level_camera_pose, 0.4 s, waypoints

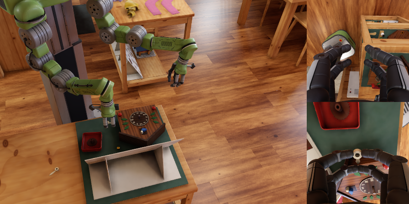R -187 1168 969, 3 100 -1, -8 1 100, 12, tips 18 -14 130, 18 14 130, -18 6 130, -18 -6 130. L 150 1133 1255, -24 97 -6, 28 1 -96, 27, tips 18 21 146, 18 -22 146, -18 -22 146, -18 22 146. Base. Camera 1277, 2 72 69, 100 -3 0
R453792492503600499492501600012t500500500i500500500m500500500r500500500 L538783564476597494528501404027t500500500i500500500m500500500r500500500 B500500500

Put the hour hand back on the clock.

R471783498502600499506500600000t500504498i500493496m500494497r500508496 Lt500500499i500501500r500499500
